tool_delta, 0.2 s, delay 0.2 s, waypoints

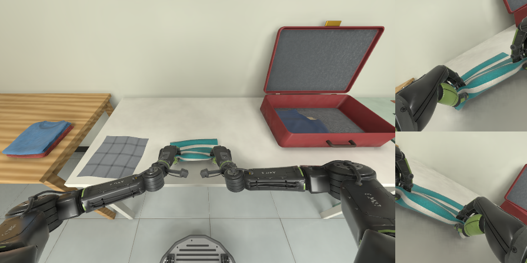R 75 586 392, -20 88 42, 1 -43 90, 9, tips 16 34 126, 21 58 126, 3 59 126, -13 55 122, -28 56 109. L -97 584 393, 20 88 43, 0 43 -90, 13, tips 17 -33 125, 21 -61 126, 4 -60 126, -13 -57 122, -27 -57 109. Base. Head 0 46. Camera 625, 0 72 70, 100 0 0

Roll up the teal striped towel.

R500498498500500499505t499496498i500506499m501505499r500509500l500506500 L500503499500500502504t497503499i500497499m500496498r501492499l500493500 B500500500 E500499
